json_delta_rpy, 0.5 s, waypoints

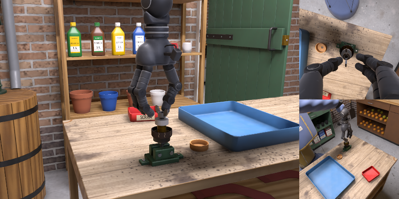R 692 8 151, 0 0 -100, 20 98 0, 36, tips 0 -30 177, 15 29 178, -15 29 178. Camera 177 543 352, 69 -68 -24, -70 -71 0

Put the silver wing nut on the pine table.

{"arm": {"position": {"x": -14.0, "y": -8.2, "z": -6.0}, "rotation": {"roll": 0.2, "pitch": -0.1, "yaw": 5.2}, "grip": 0.17, "thumb": {"thumb_x": 0.0, "thumb_y": 5.3, "thumb_z": 0.0}, "index": {"index_x": 0.0, "index_y": -4.8, "index_z": 0.3}, "middle": {"middle_x": 0.0, "middle_y": -4.8, "middle_z": 0.3}}}
